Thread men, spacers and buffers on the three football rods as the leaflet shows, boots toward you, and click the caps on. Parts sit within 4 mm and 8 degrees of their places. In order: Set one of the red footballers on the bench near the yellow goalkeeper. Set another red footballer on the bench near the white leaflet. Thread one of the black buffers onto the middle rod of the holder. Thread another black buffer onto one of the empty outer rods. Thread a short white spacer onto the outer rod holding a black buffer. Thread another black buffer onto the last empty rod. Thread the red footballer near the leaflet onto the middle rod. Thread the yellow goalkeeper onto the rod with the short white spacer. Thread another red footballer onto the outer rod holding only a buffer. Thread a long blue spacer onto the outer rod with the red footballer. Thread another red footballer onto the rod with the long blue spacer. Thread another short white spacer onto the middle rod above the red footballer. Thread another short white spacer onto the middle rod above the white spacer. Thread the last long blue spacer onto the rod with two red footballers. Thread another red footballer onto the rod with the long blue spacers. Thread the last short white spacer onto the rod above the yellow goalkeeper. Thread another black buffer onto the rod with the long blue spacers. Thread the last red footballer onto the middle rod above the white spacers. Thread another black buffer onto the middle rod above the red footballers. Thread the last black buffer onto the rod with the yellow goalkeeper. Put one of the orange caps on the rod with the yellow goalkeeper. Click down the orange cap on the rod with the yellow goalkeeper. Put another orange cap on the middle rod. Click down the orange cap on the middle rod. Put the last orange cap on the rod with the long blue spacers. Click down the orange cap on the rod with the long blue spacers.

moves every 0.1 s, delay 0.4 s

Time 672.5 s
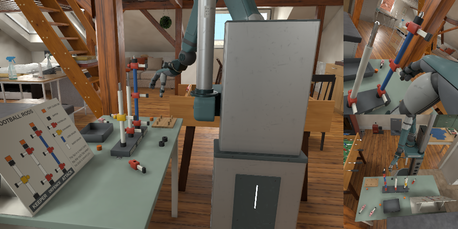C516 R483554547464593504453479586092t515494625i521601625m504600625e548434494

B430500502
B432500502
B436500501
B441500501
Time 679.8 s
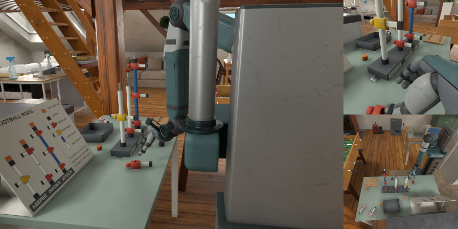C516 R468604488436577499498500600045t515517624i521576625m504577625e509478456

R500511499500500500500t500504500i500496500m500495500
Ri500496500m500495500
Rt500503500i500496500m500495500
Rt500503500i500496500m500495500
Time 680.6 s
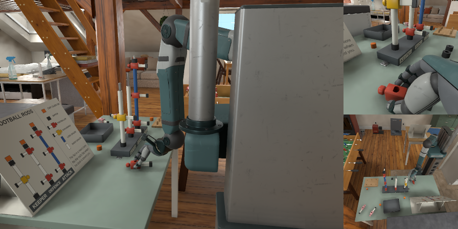C516 R465615485436577497495500600027t515524624i521567625m504566625e505489457

Rt500499500i500496500m499500500
Ri500495500m500501499
Rt500504499i500499499m500498499
Rt501511498i500497499m500496499
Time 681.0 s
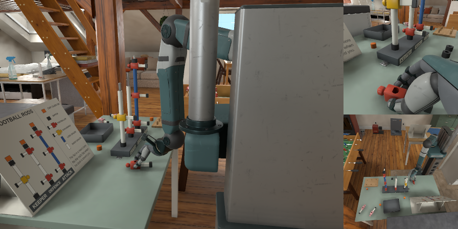C516 R465615485436577497495500600020t515527624i521563625m504561626e505489457

Rt501516497i499495498m500494499
Rt501515496i499493497
R500498500i499492497m500494497
R500489501
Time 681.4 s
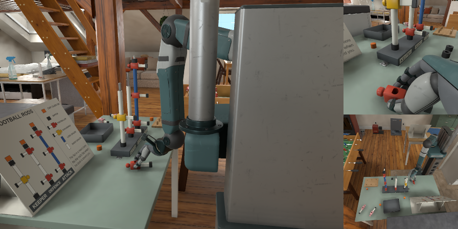C516 R465615485436577497495500600019t515527624i521561625m504561625e505489457

R500476502
R501463508500501500500m501494498
R502455515500503500500
R502452521500504500500
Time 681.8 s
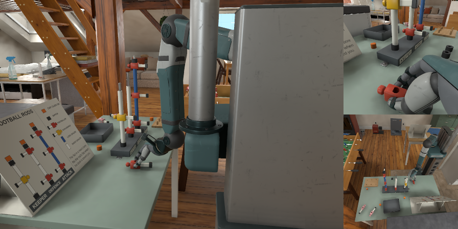C516 R465614486436577497495500600017t516529624i521561625m503561625e505487456

R502451525500504500500
R502451528500504500500
R502451530500504500500
R502452531500504500500
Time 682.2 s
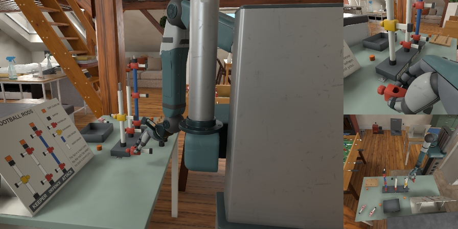C516 R466596491436577499498500600017t516529624i521561625m504561625e512471453

R502452532500504500500
R502453532500504500500
R501453533500504500500
R499454533500504500500t500513497i500492498
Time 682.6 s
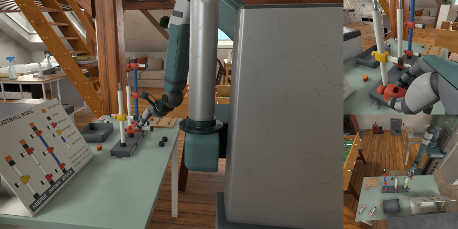C516 R467576503436577503504500600017t516529624i521561625m504561626e522456448

R497454534500503500500
R495454534501503500500
R492454534
R489455534500502500500
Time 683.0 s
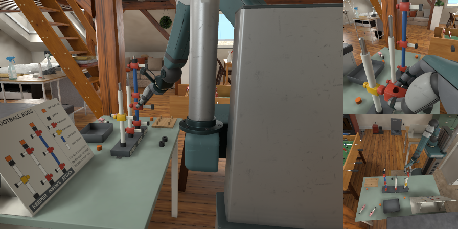C516 R467556517436577506510500599017t516529624i521561625m504561626e530447442

R486457534
R483459534
R481461534
R481467534
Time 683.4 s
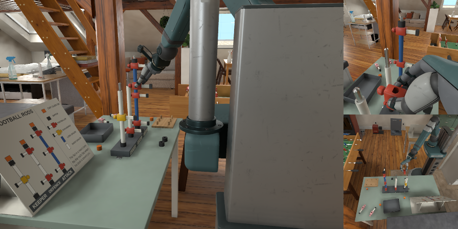C516 R464537531436577508513500599017t516529624i521561625m504561625e533444440

R482475532
R485489526
R489502519501500501500
R494513510
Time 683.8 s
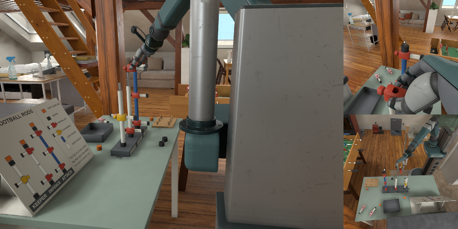C516 R456520547437577509514500599017t516529624i521561625m504561625e532447444

R498516504
R500511500
hold
R501500500
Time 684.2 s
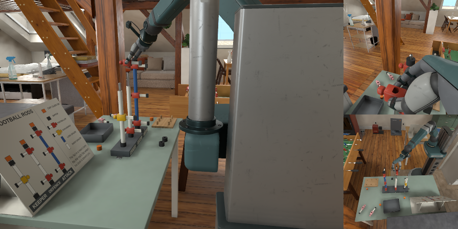C516 R452521554437577509514500599017t516529624i521561625m504561625e528454450

hold
hold
R501502500t500513496i500493498m500493497
R501504500
R501505500
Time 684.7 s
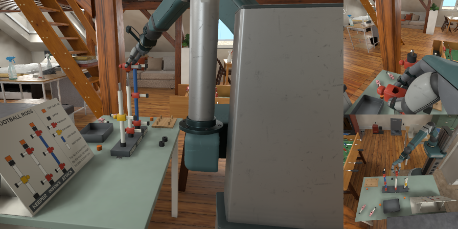C516 R452524554436577509514500599017t516529624i521561625m504561625e528454451

R501505500
R501505500
R501505500
R500505500
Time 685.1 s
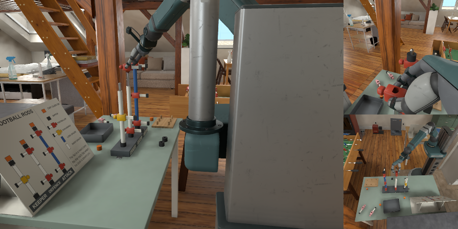C516 R452525554436577509514500599017t516529624i522561625m504561625e528455451

R500505500499500500500
R500505500
R501505500500500500500
R501505500
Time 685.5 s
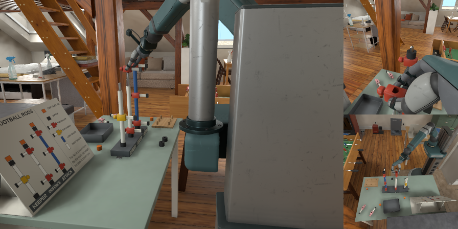C516 R452527555436577510514500599017t516529624i522561625m504560625e527456451

R500504500
R500502500
hold
hold
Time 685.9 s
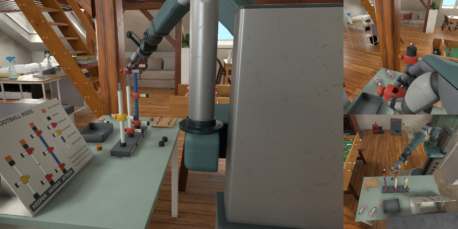C516 R452529554437577509514500599017t516529624i522561625m504560625e527456452

R501508499
R500517499
R500524500
R501525500
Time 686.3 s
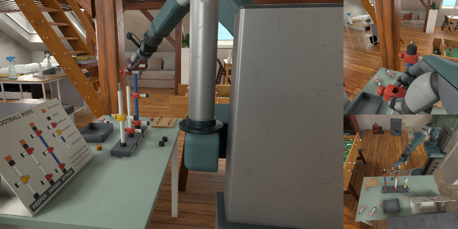C516 R452530554437577509514500599017t516529624i522561625m504560625e527457452

R501521500
R500515500
R501508500
Rt500510498i499495499m500494498
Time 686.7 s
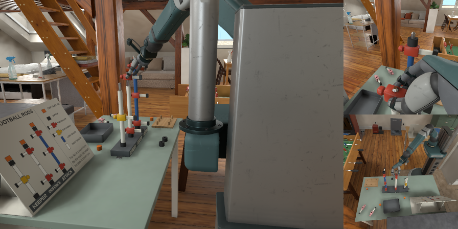C516 R452539554437577509514500599017t516529624i522561625m504560625e526460454

Rt500503499i500498499m500498499
Rt500499500i500501500m500501500
Rt500497500i500503500m500503500
Rt500495500i500505500m500505500
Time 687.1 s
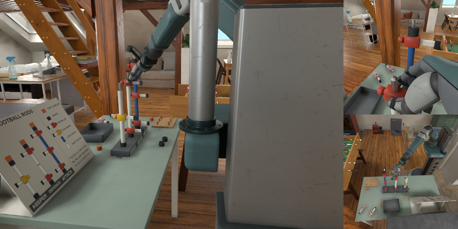C516 R452543554437577509514500599017t516529624i521561625m504560625e525461455

Rt500491500i500511500m500512500
Rt500495500i500509500m500510500
Rt500498500i500506500m500506500
hold
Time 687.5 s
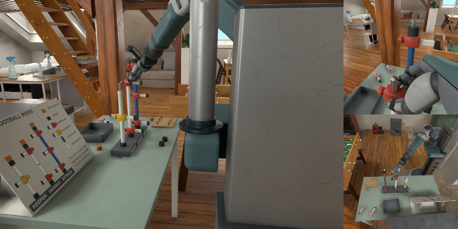C516 R452543554437577509514500599023t516525624i521564625m504563625e525461455

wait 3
R511497498500501500500
R523493497500502499500
R531488496500501496500
R533484496501498492500t499498500i500502500m500502500
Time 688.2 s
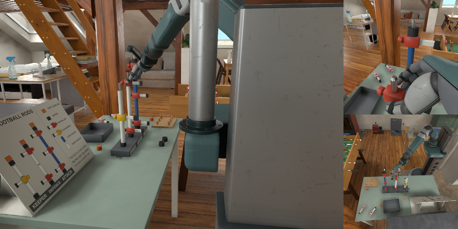C516 R452543554437577509514500599037t516521624i521573625m504572626e525461455

R531483496501496490500
R529485497501495489500t500497500i500503500m500504500
R526500499501493487500
R524518501501492486500
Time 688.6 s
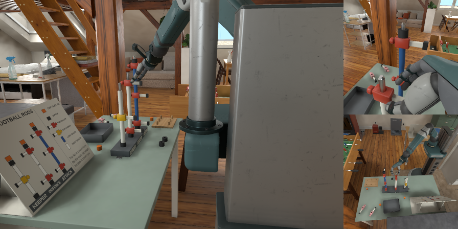C516 R462539553440579510516499599037t516521624i521573625m504572626e530454452

R520537504501490486500t500499500
R518548505502489485500
R517554506502489486500
R516555506501490487500
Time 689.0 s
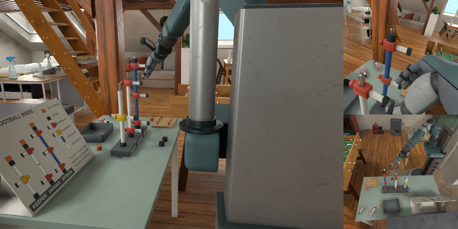C516 R474537551453588507507495600043t515518624i522576625m504576626e535451451

R514556506501490488500
R514556506501490489500
R513556505501490489500
R513555505501490490500
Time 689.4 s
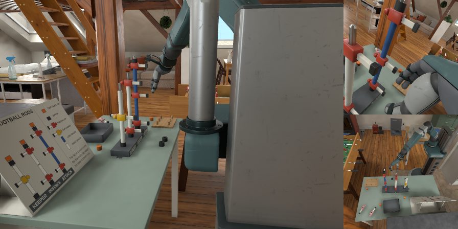C516 R482558553471596503490494599044t515518624i522576625m504577626e533460459

R512553505501491491500
R511548504500492492500
R509538503500493493500
R506527502501495495500
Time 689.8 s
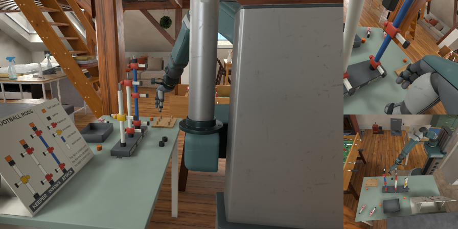C516 R488581555488599500475496597044t515518624i522576625m504577626e532475468

R503515501
hold
R501500500500500500500
hold
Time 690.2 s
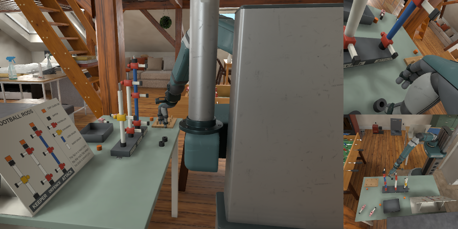C516 R493600557499600500464500593044t515518624i522576625m504577626e531487472

R500501500
R500508500
R500517500
R500525500
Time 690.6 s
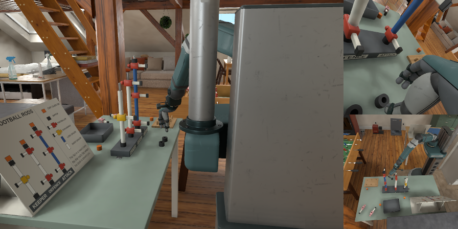C516 R493602557500600500463500593044t515518624i522576625m504577626e531488473

R500527500t500505500i500495500m501494500
R500523500
R500516500500500500500t500505500i500495500
R501509500t500505500i500495500m500494500
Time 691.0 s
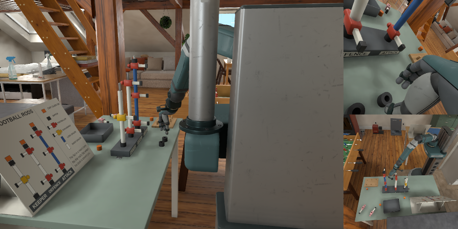C516 R493609557500600500463500593044t515518624i522576625m504577626e531493474

Rt500504500i500495500m500494500
R500500500t500504500i500495500m500494500
Rt500505500i500495500m500494500
Rt500505500i500495500m500494500
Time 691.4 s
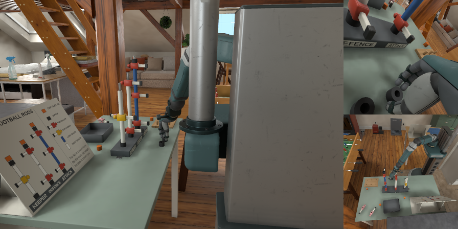C516 R493616557500600500463500593032t515523625i521570625m505570626e530500475

Rt499500500i500494500m500494500
Rt500504499i499498499m500499499
Rt500511497i499495498m500498498
Rt501519495i499493497m500497498
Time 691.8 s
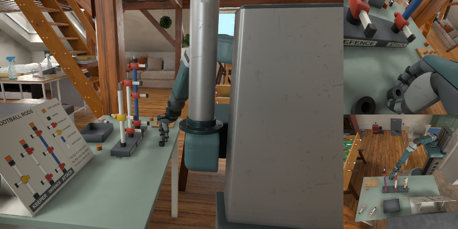C516 R493616557500600500463500593022t516527625i522565626m504563626e530500475

Ri500491497m500495498
Ri500490497m500493497
hold
R500498500
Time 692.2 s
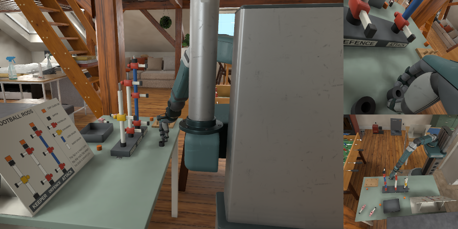C516 R493616557500600500463500593020t515528624i521563625m504563626e530500475

R500488500
R499475500
R497461501
R495453502500499500500
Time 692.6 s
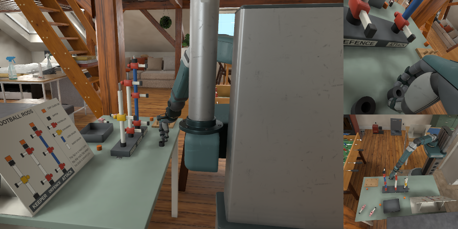C516 R493616557500600500463500593019t515528624i522563625m504563625e530499475

R493447503
R491444503500499500500
R490444503499499500500
R489444504499498500500
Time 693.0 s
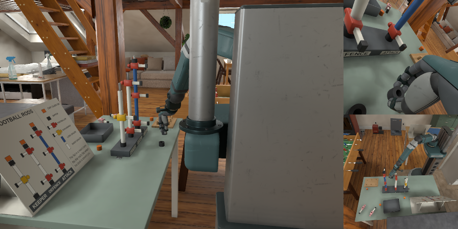C516 R492602557500600500462500593019t515528624i522563625m504563625e531488473

R488444504
R486444503500498500500
R485445503500498500500
R485446503500498500500
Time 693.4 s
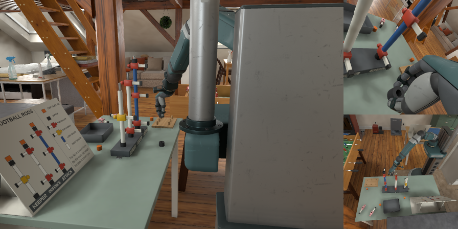C516 R488579559500600500461500592019t515528624i522563625m504563625e531475468

R483446502500498500500
R480446500500497500500
R475449498500496500500
R471451497500496500500
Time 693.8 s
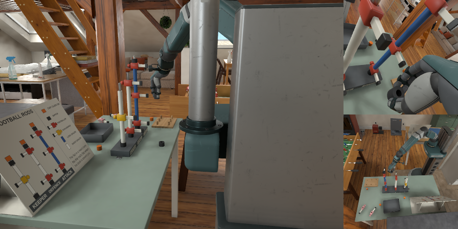C516 R482555560500600500458500591019t515528624i522563625m504563625e531466462

R466456494500495500500
R462460490500494500500
R460468488500494500500t502516495m500494498
R462476488500495500500
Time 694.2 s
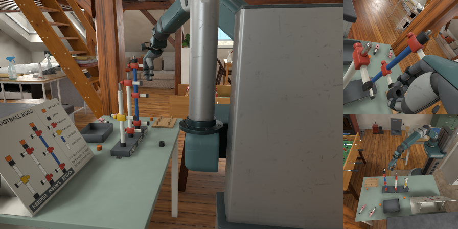C516 R472534560500600500454500589019t515528624i522563625m504563625e529463459

R469491489500496500500
R477504492500497500500
R487513495500498500500
R495516498
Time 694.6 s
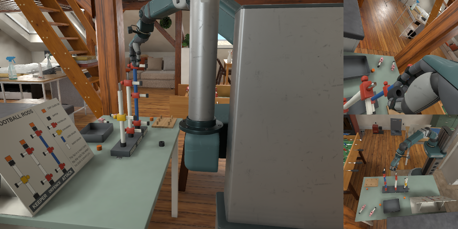C516 R456520556500600500446500584019t515529624i522563625m504563625e522468459

R499510499
R500504499
hold
R500500500
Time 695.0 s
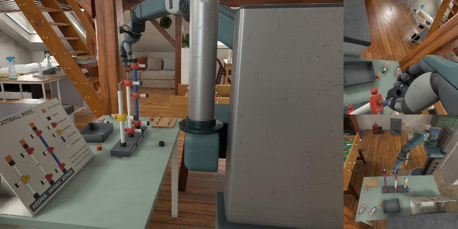C516 R450523554500600500444501583019t515529624i522563625m504563625e519471459

hold
R500502500
R500504500
R500505500
R501505500
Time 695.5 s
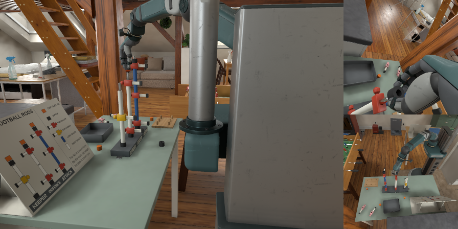C516 R450525554500600500444500583019t515529624i522563625m504563625e519471459

R501504500
R500504500
R500505500
R500505500
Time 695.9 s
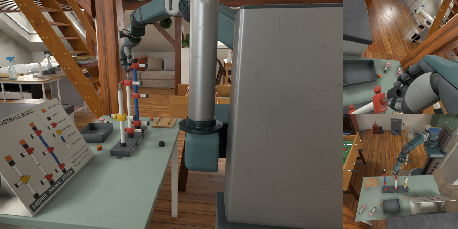C516 R450527554500600500444500583019t515529624i522563625m504563625e519471459

R500504500
R500505500
R500506500
R500505500
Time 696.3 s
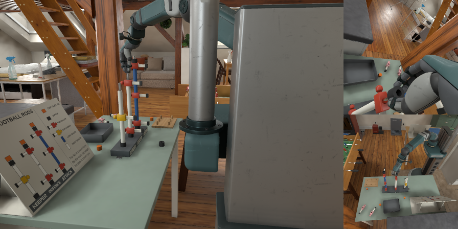C516 R450528554500600500444500583019t515529624i522563625m504563625e519472459

hold
R500501500
hold
hold
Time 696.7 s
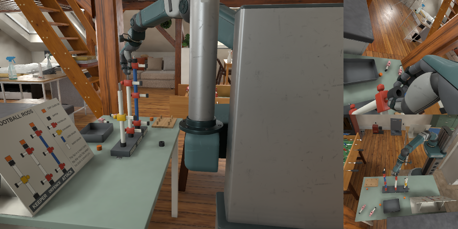C516 R450531554500600500444500583019t515528624i522563625m504562625e519472459

R500506500
R500511499
R500513500
R501511500
hold
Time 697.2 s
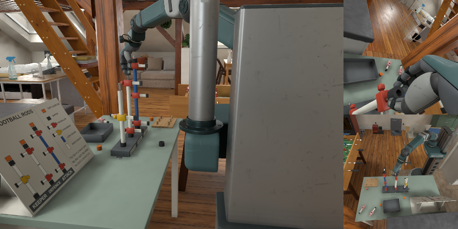C516 R450532554500600500444500583019t515528624i522563625m504563625e519472459

R500502500t501512497i499493498m501495498
Rt500504499i500498499m500498499
Rt500499500i500501500m500501500
Rt500497500i500503500m500503500
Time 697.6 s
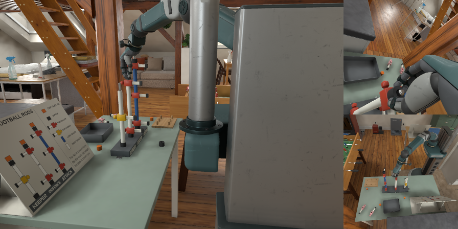C516 R450536554500600500444500583019t515528624i522563625m504563625e519472459

Rt500495500i500505500m500505500
Rt500489500i500512500m500513500
Rt500492500i500510500m500510500
Rt500496500i500506500
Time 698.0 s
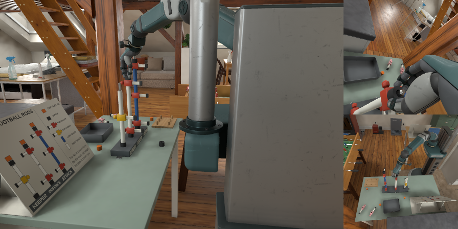C516 R450536554500600500444500583023t515526624i522565625m504564626e519473459

hold
hold
hold
hold
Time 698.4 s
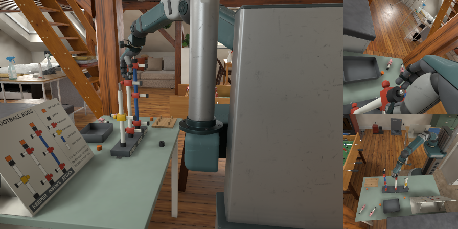C516 R450536554500600500444500583042t515518624i522575625m504575626e519473459

R500489500
R501478500
R504474501500501501500
R510479503500502501500t500499500i500501500m500501500
R518487506500504501500
R528497508500505501500
R537511507500506501500
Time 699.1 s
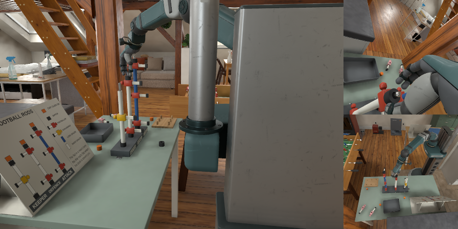C516 R450530554500600500444500583042t515518624i522575625m504575626e520471459

R542524503499507501500
R541536499499506500500
R536543497499505500500
R530548495500504500500
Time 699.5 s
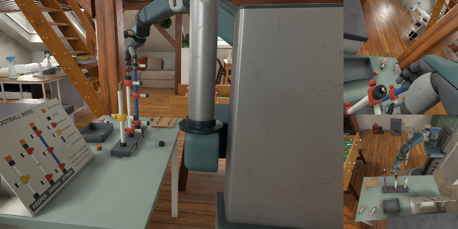C516 R459527556499600500449499586043t515518624i522576625m504576626e525464458

R526551493500503500500
R521553491
R518554490500501499500
R515555489
